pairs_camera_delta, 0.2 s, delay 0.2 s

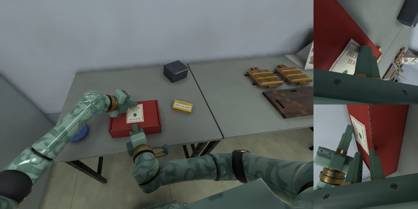R -88 100 547, -32 -45 83, 13 85 51, 14. L -108 -2 640, 57 1 82, 48 -82 -32, 0. Base. Head -15 51. Camera 1332, 0 -63 -77

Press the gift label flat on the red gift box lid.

R: position x=+6 y=+26 z=+13 rotation rx=-5.5 ry=-6.4 rz=-11.0 | L: position x=-1 y=+1 z=+4 rotation rx=-0.2 ry=-0.3 rz=+0.1 | base forward=+0 left=+0 turn_left=+0.0 | head pan=+0.1 tilt=+0.0
